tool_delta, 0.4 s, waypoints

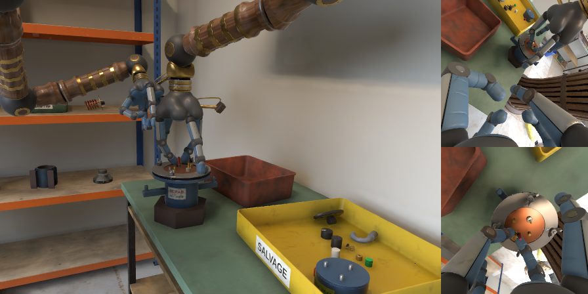R -104 240 914, 0 100 0, -83 0 -56, 7, tips 0 -14 179, 116 0 177, 1 13 179, -117 0 177. L -214 182 1138, 35 65 -68, 29 -76 -58, 14, tips 0 0 178, 34 0 132, 0 -34 132, -34 0 132. Base. Camera 401, 1 22 98, 100 -4 0

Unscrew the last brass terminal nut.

R500500500500500424493t500510494i500500500m500487492r500500500 L500500500500500500499t500499500i500500500m500500500r500500500
